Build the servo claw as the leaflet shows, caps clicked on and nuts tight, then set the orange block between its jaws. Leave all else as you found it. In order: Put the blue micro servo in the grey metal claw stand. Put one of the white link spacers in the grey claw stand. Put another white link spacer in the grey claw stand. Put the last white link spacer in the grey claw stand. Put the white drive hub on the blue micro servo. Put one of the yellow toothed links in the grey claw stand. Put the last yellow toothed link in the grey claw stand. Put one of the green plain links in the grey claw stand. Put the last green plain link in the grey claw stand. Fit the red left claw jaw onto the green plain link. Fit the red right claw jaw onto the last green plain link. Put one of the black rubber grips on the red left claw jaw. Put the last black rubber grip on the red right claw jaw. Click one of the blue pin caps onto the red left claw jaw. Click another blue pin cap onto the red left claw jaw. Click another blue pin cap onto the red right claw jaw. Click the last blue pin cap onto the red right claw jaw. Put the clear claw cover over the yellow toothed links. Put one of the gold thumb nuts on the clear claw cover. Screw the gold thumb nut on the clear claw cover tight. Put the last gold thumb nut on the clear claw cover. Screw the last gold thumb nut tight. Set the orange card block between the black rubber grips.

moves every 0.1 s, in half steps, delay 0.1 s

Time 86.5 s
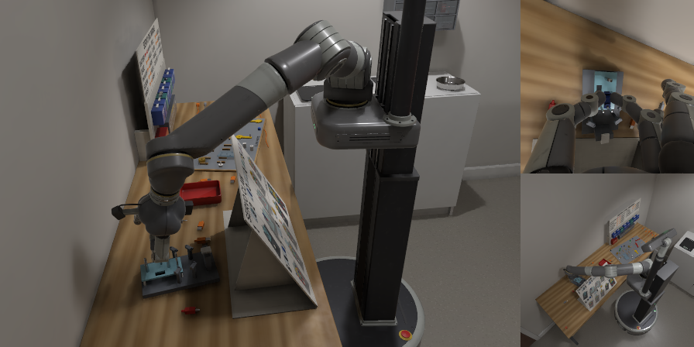C529 R431657445472594518474474593005t500485675i530599675m500514677r470600675e528556482

R499528499
R500516500500500500500
R501508501500500500500
R499504501
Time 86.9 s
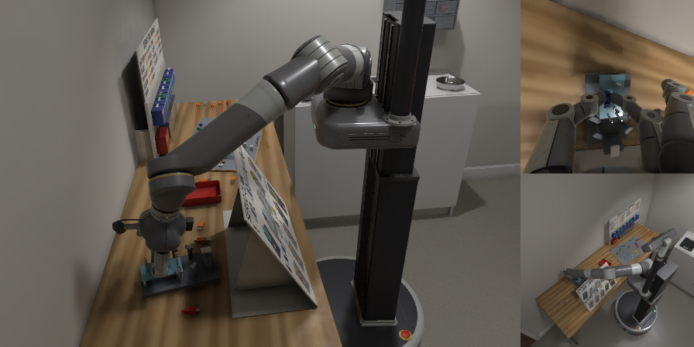C529 R431664443471594519477474594005t500485675i530599675m500514677r470600675e527561480

hold
hold
R501500501
hold
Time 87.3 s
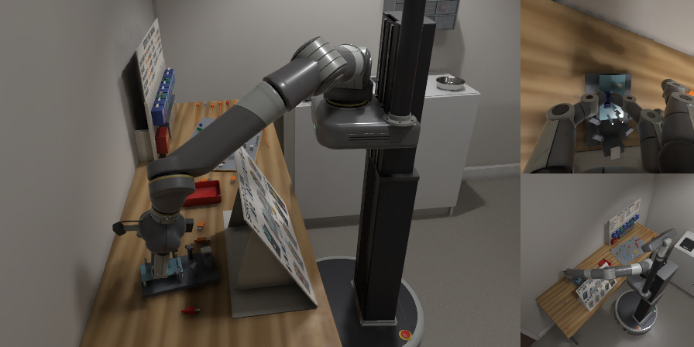C529 R431665443471594519476474594005t500485675i530599675m500514677r470600675e527561480

hold
hold
R499502501500500497500
R500506503500500494500
R500506503
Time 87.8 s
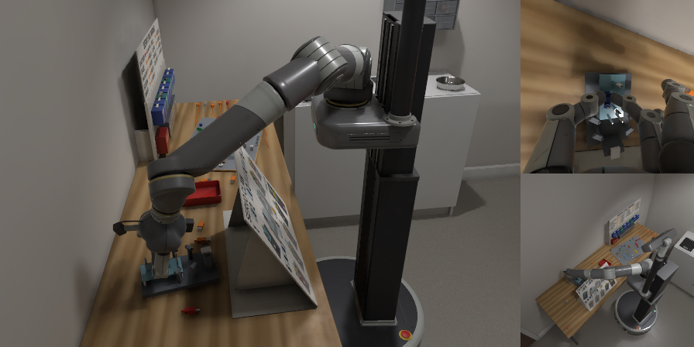C529 R431665443472594519476474594005t500485675i530599675m500514677r470600675e527562481

R500504500
R506502497
R509500498
R507500499497500494500
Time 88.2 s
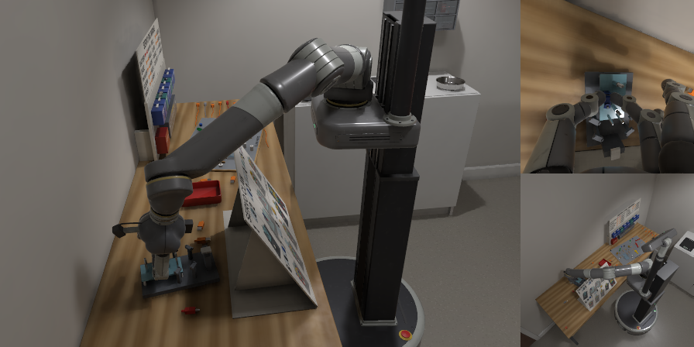C529 R432666443473595519476474594005t500485675i530599675m500514677r470600675e526562481

R503500500498502489500
R499502501495502483500
R497504503494500479500
R496504504495500477500
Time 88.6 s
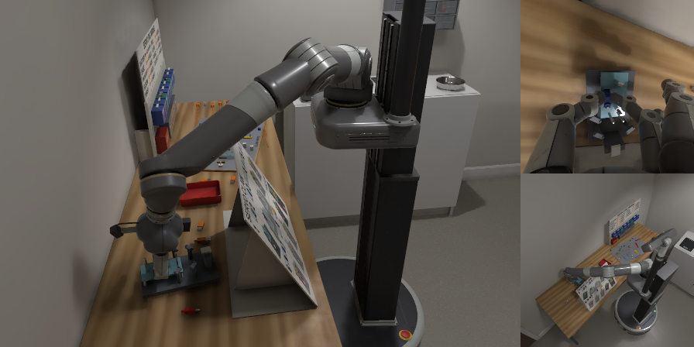C529 R432666443480596517475478594005t500486675i530599675m500514677r470600675e521562483

R494506503495500480500
R494506503494500481500
R496506504492500486500
R496508504492500491500
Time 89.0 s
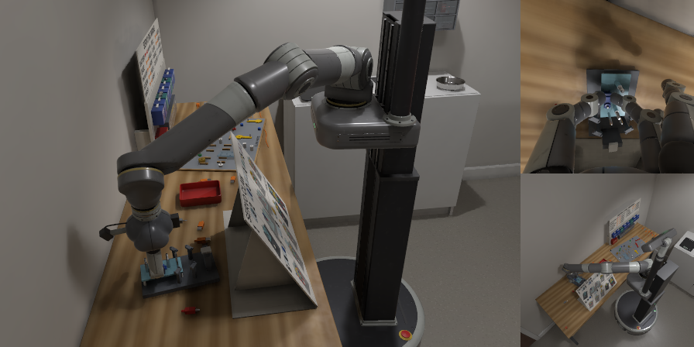C529 R430667444496599513472486595005t500486675i530599675m500514677r470600675e509566488

R497506503490500495500
R499504501
Rt500520491m500466481r500499500
hold
